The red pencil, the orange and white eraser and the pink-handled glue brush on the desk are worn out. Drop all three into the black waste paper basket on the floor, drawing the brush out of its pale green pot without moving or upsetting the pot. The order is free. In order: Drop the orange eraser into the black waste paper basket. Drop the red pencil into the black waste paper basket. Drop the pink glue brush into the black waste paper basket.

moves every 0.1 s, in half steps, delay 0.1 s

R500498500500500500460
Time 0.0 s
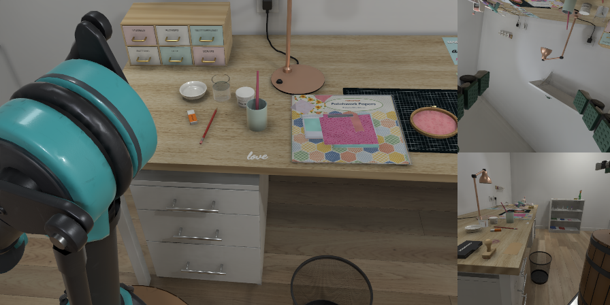C542 R424634403577507563436506577116

R504504513499502504460
R510516532497504509460
R515528554495508518500
R520536571494510527500
R522538577495512531460
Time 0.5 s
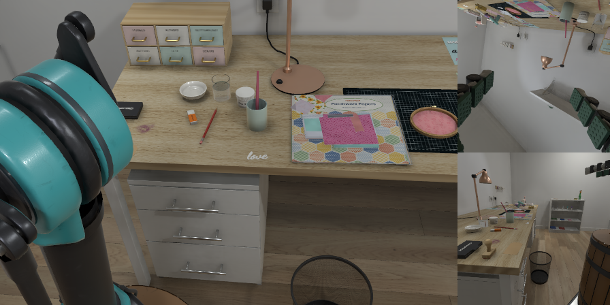C542 R428641417579522557442499581089

R522538575496514533460
R520536571496514535465
R521534567498514534500
R520532563500516534500
R517530560500518534500
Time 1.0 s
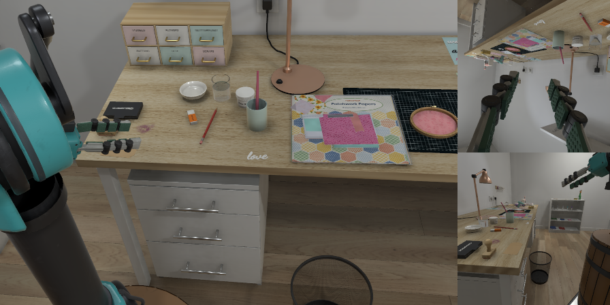C542 R434650435577545545456486589047

R516528556502518533500
R515526554504520532500
R514526552504520532500
R514526550503520530500
R513524548505520530500
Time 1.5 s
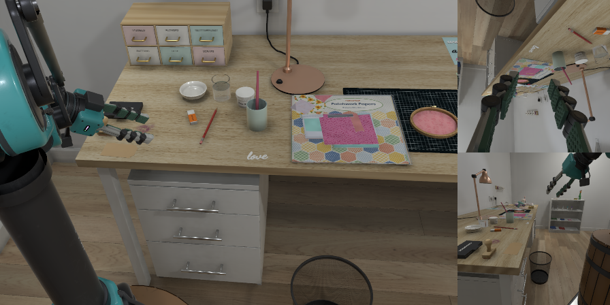C542 R438659451567568531484473595047

R513522548507522529500
R514522546507522529500
R514522546506522527500
R512520544506524527500
R512520544506524527500
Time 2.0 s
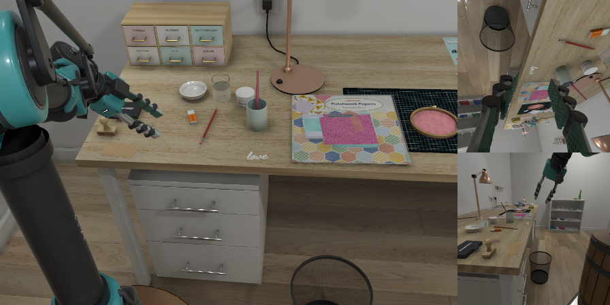C542 R442665463554581522511468594047

R514520544508524527500
R513520542510524526500
R511520543510524526500
R511520543508524525500
R512520544508526525500
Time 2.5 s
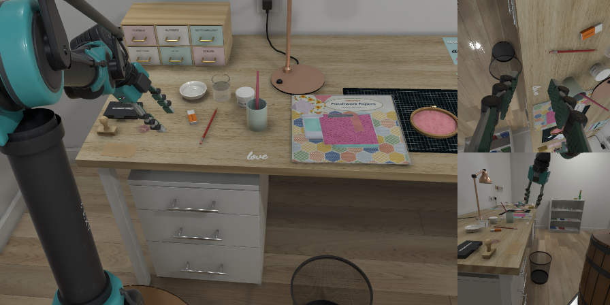C542 R445672476536591518541467585047

R514518544510526524500
R513518542510526524500
R511520543510526524500
R512520544512526524500
R514518544511526522500
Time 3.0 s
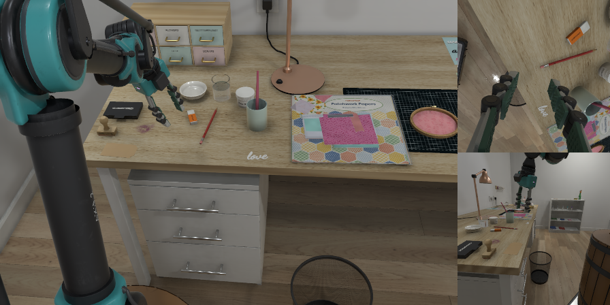C542 R449678489519596519568473568047

R514520546509528522500
R515520548510528524500
R513520548512526524500
R515520548511528522500
R515522548511528522500
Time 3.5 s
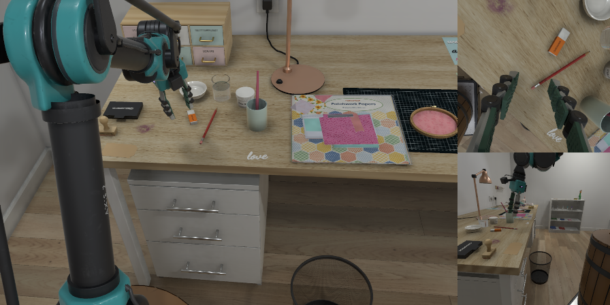C542 R453685503504597525588485545047

R515522548510526520500
R514518544510522518500
R513516540507520517500
R510512532506516513500
R508508525505512509500
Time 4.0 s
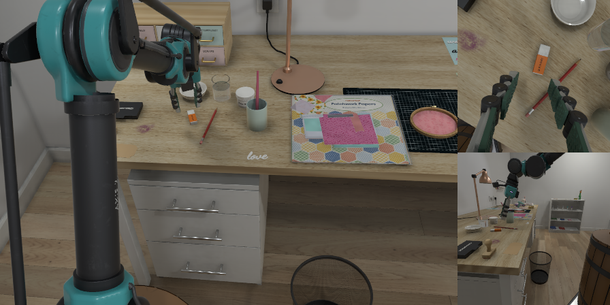C542 R456691515494595532597498525047

R504504513504508505500
R501500504
hold
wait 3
R501494496
hold
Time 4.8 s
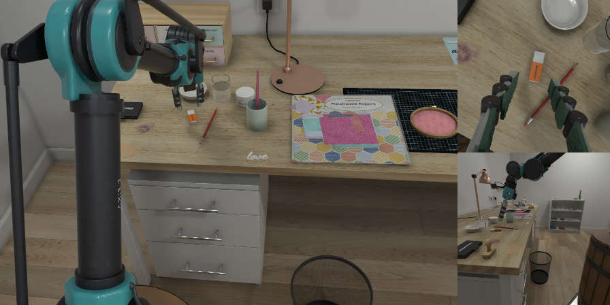C542 R457692517493594534598500522047

hold
R499496498
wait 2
R503514503
R505532509
R502544514
R498544515
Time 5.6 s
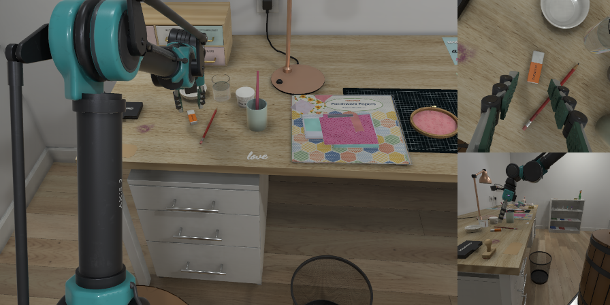C542 R457697519493594534598500522047

R498540513
R499532511
R498524507
R499516504
hold
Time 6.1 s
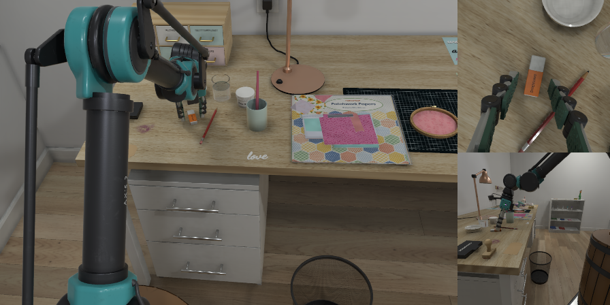C542 R457707522493594534598500522047

R500498500
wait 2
R499496498500500500460
R499496498500500500460
R499498498500500500460
hold
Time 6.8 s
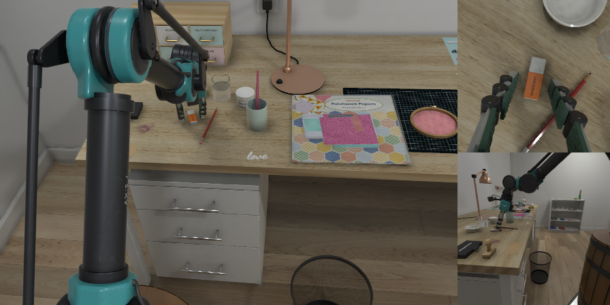C542 R457708523493594534598500522041

R501496497500500500460
R501496497502500499464
hold
R499496498
R499494498
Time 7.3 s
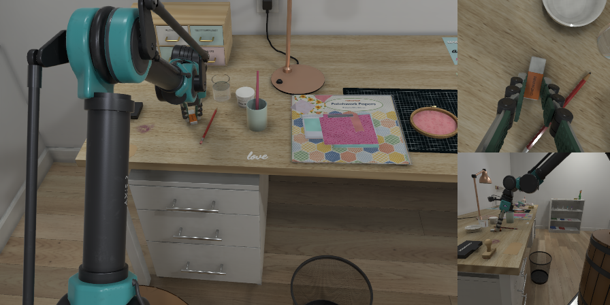C542 R457708523493594534598500522021

R501482496
R500470494
R501460491
R501454489
R501458491
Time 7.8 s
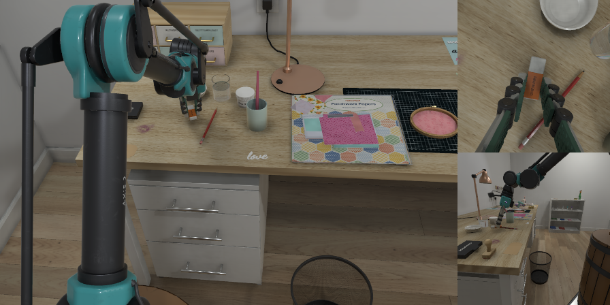C542 R457700521493594534598500522021

R500466494
R501480496
hold
hold
hold
R511496476500502500500
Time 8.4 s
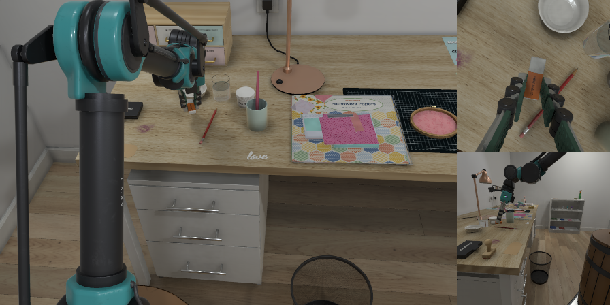C542 R457696521493594534598500522021

R525494452500504500500
R537492432500506500500
R545494417497508499500
R549496409497508499500
R550496405497508499500
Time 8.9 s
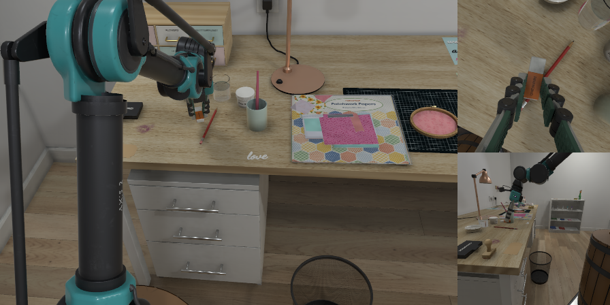C542 R466695504495594534599500516021

R551494402497510497500
R553494402497512497500
R553496403497512497500
R552498404497512497500
R552500404497512497500
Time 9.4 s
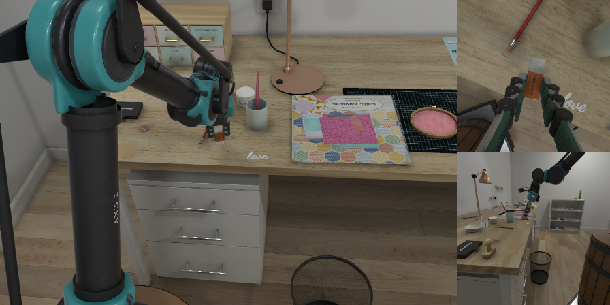C542 R481695478500594533600498507021

R554502405497512499500
R557508409497512499500
R558514412497512497500
R563526419497514497500
R568540430495514497500
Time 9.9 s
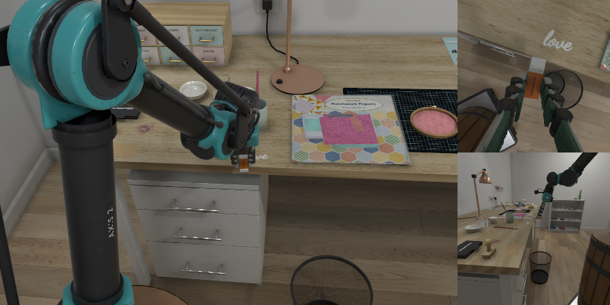C542 R497698453505595532600496495021

R572556448495514497500
R573568465497514497500
R572574477497512497500
R570578489495512497500
R568582495495514497500
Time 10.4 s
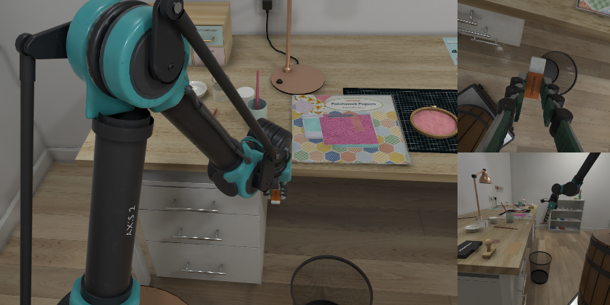C542 R518718441511595529598494482021

R567584500495514497500
R565582500497512499500
R565582500497512499500
R564582503497512499500
R562584504495512497500
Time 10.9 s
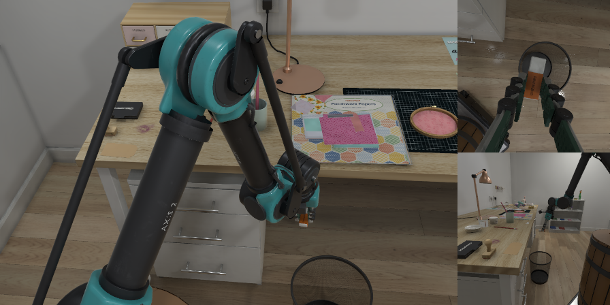C542 R537743442515596525595493470021

R562584504495512497500
R562584504497512499500
R561584502497512499500
R559584500497510499500
R554582500499510498500
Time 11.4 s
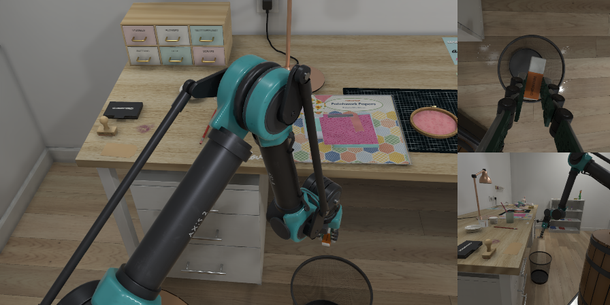C542 R554767443519596520591491460021

R551576501499508498500
R542566499497508499500
R535558497
R525544499499504498500
R516532499500504500500
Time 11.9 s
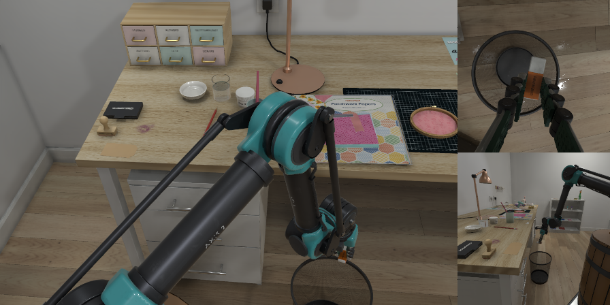C542 R565786443521596518588490455021

R506514498
R502502499
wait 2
R497496499
hold
R500496500499500498517
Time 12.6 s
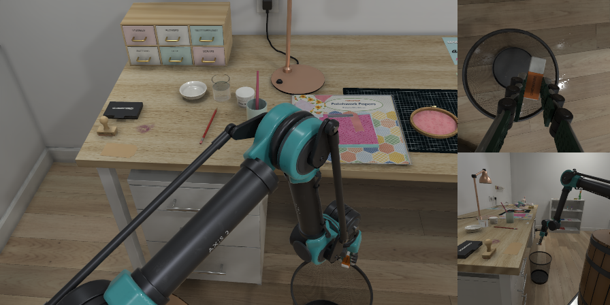C542 R566788443521596518588490454021

R500496500
R498496501500500500500
hold
hold
hold
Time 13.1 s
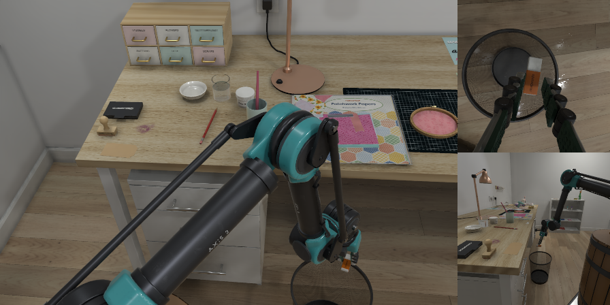C542 R566788443521596518588489454037

hold
hold
hold
hold
hold
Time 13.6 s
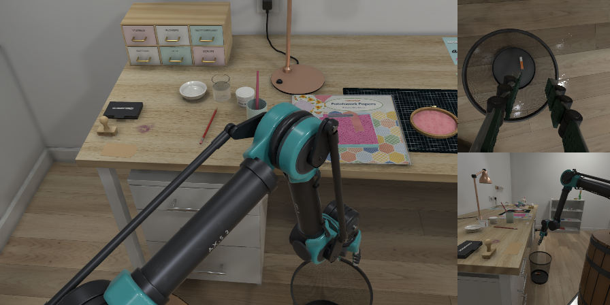C542 R566788443521596518588489454038

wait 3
R490474501
R477450501
R462430499502498499500
R454416500503496501500
R446408500503496501500
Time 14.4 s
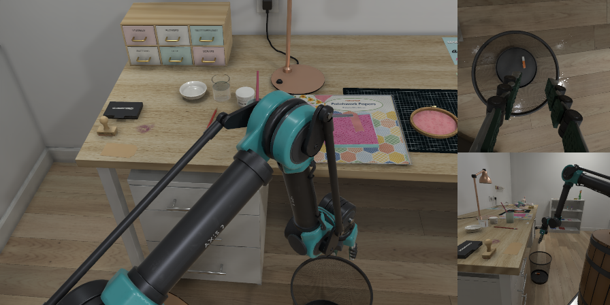C542 R560777443521596519588490455038

R441408500
R437408501502496499500
R437408501503496501500
R436410503503496501500
R434412504504496501500
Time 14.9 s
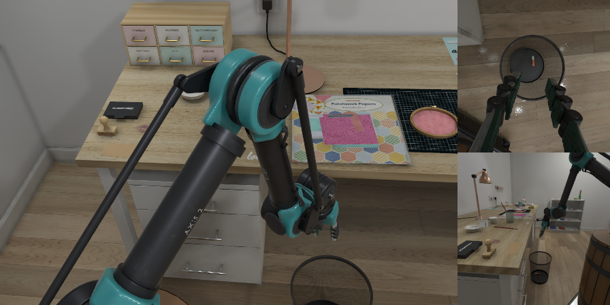C542 R542749443519596521590491458038

R434412504504496501500
R434410504503496501500
R433412506503496501500
R432414509504496501500
R431414513504496501500
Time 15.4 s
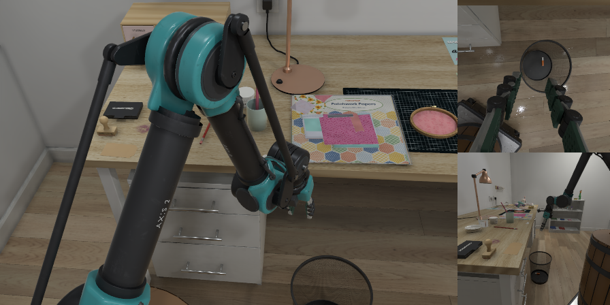C542 R525728445518596524592493461038

R430414518504494501500
R430418524
R429424533503496501500
R428432546505494503500
R430438558
